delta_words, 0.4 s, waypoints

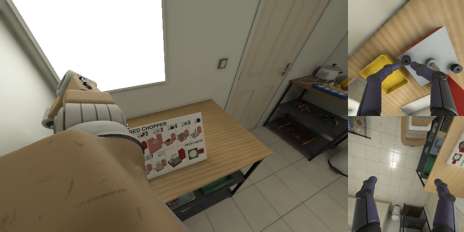R 411 162 10, 0 100 0, -54 0 84, 126, tips 0 -74 146, 0 74 147. L -477 639 397, 1 100 0, 22 0 98, 20, tips 0 18 144, 0 -19 144. Base. Head 57 40. Camera 722, 0 65 76, 100 0 0

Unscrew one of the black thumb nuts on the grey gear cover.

R right 0 tipaway 0 L down 25 away 1 open 14t500508502i500494502 B500501500
